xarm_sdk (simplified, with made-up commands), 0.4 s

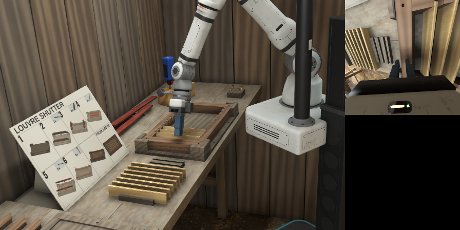R 242 445 85, -22 32 -92, 53 -76 -38, 16. Base. Camera -1087 1289 769, 79 -49 -36, -55 -83 -7
arm.set_servo_cartesian([241.5, 444.9, 85.0, -157.4, 0.0, 34.8])
arm.set_gripper_position(122)
base.move(0.0, 0.0, 0.0)

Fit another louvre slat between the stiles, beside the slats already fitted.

arm.set_servo_cartesian([187.2, 520.7, 79.9, -169.8, 0.1, 34.5])
